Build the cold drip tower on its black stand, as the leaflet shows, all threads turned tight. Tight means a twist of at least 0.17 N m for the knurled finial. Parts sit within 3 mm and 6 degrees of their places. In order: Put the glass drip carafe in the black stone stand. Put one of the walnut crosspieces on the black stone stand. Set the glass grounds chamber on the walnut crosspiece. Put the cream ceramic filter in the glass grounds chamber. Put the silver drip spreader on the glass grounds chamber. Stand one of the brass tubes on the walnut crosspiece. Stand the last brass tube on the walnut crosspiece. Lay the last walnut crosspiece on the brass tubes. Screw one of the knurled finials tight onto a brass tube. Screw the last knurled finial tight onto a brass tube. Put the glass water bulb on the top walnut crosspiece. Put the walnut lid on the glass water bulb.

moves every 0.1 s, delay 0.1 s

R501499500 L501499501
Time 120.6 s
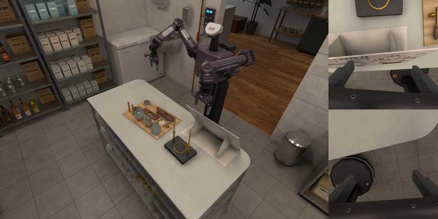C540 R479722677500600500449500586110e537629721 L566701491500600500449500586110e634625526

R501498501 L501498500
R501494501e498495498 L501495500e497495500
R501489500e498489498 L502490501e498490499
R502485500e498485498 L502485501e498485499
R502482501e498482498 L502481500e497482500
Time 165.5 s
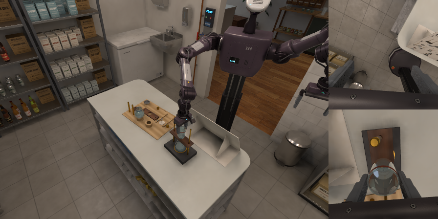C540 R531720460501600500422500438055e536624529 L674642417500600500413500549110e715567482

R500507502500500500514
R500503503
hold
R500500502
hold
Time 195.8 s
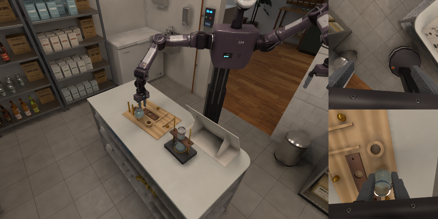C540 R462724525500600500423500436031e495620584 L712642465500600500401500511110e726567540

R469503541
R469505540
R470510537
R474516533
R481522525
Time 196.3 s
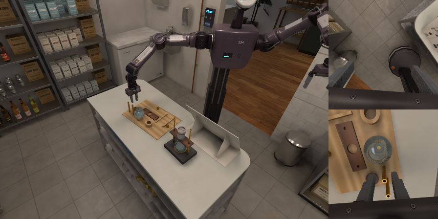C540 R444727547501600500422500437031e495621588 L712642465500600500401500511110e726567539

R488525516e502512482
R495522508e502513486
R500517505e502511491
R501507502
hold
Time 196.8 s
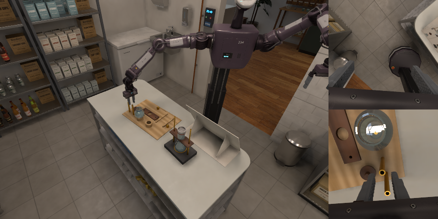C540 R435739557501600500422501437031e495626581 L712642465500600500401500511110e726567539

hold
R502499500
R502500500
R502504500
R503509501500501501500
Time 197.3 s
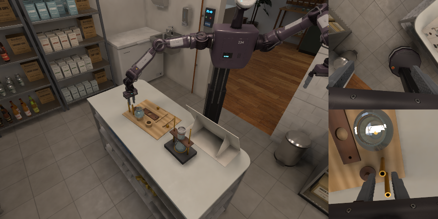C540 R435740557500600500422500437031e495627580 L712642465500600500401500511110e726567539

R503513501
R502515501
R501514501
R501511501
R502506500
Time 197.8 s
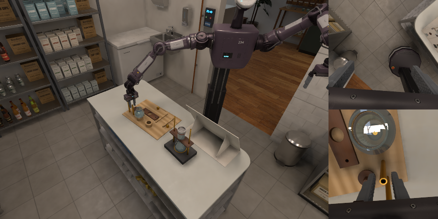C540 R436748557500600500422500438031e496631577 L712642465500600500401500511110e726567539

hold
hold
R501498502500500500469
hold
hold
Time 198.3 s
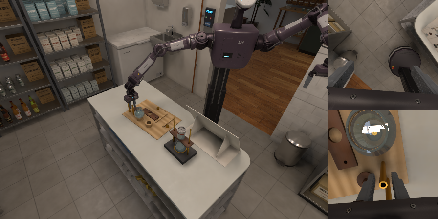C540 R436750557500600500422500438031e496632576 L712642465500600500401500511110e726567539

hold
hold
hold
hold
hold
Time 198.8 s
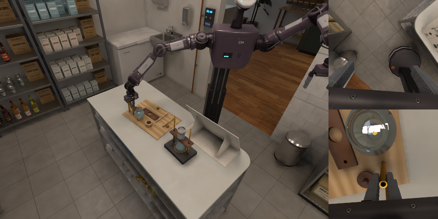C540 R436750557500600500422500438013e496633576 L712642465500600500401500511110e726567539

hold
hold
hold
R502499500
R503499500
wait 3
R501492501
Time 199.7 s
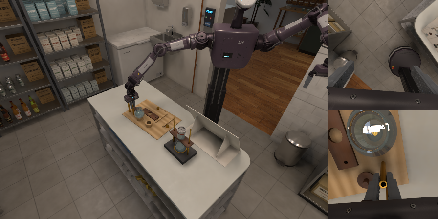C540 R436750556499600500422500438013e496632576 L712642465500600500401500511110e726567539

R501484500
R501472500
R501463500
R500463495
R498469488
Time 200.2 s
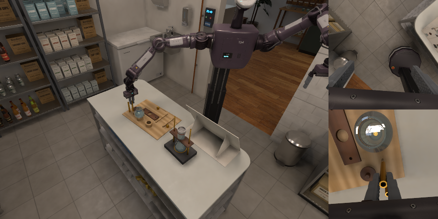C540 R436739556499600500422499438013e495625582 L712642465500600500401500511110e726567539

R496477477
R496484467
R499491457
R503495451e508510453
R509497450
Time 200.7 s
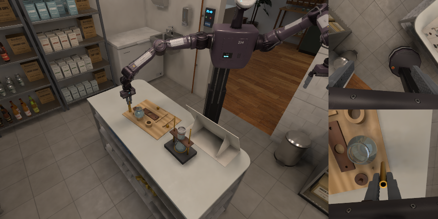C540 R435728538500600500422500438013e496626573 L712642465500600500401500511110e726567539

R513496451
R519496453
R523495455
R527493457
R529491458
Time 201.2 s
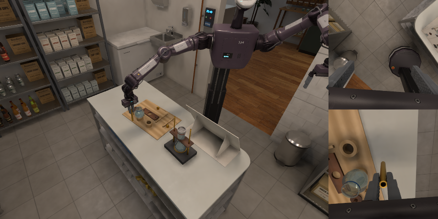C540 R443726510500600500422500438013e503630552 L712642465500600500401500511110e726567540

R533489460
R535486462
R536483465
R537480467
R537478470
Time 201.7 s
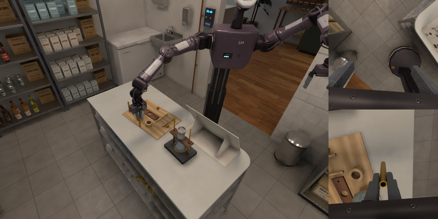C540 R461719488499600500422500438013e507626544 L712642465500600500401500511110e726567540

R538476471
R538474473
R539472475e510485487
R539471478e509483487
R538469480e512482486
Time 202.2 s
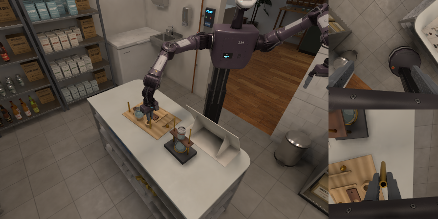C540 R482706472499600500422500438013e509618539 L712642465500600500401500511110e726567540

R538468481e513480486
R538467482e516479484
R538466483e518478484
R538466484500499500500e520477484
R538467485e522479484
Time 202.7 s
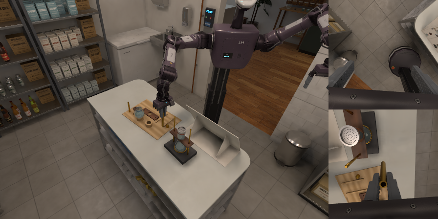C540 R503688461499600500422500438013e515606534 L713642465500600500401500511110e726567540

R538466485e525480483
R538467486e528480483
R539468487e531480483
R541470487e533481484
R541474487e535484483
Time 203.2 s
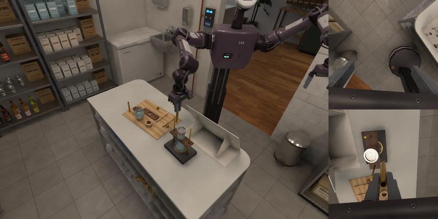C540 R522671453499600500422500437013e527593527 L713642465500600500401500511110e726567540

R538484489e532491484
R532495491e527497487
R522507495e517503490
R514516498
R507525500
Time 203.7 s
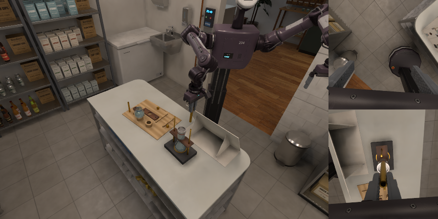C540 R542666446499600500422500437013e540588522 L713643465500600500401500511110e726567540

R501528501
R500522502
R500512503
R500505503
R500502502
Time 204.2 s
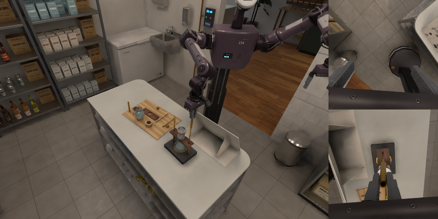C540 R543677445499600500422500437013e538593520 L713642465500600500401500511110e726567540

R500500502
hold
hold
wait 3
R498500504
hold
